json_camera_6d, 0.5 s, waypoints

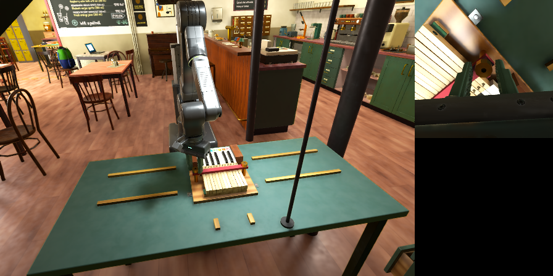R -46 116 815, 3 87 49, -89 -20 41, 33. Base. Camera 1323, -3 -87 -49
{"arm": {"position": [-0.046, 0.116, 0.815], "rotation": [-0.461, 0.448, -0.766, -0.887, -0.204, 0.415], "gripper": 0.033}, "base": [0.000, 0.000, 0.000]}

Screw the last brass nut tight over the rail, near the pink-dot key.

{"arm": {"position": [-0.046, 0.115, 0.816], "rotation": [0.090, 0.488, -0.868, -0.996, 0.067, -0.066], "gripper": 0.033}, "base": [0.000, 0.000, 0.000]}
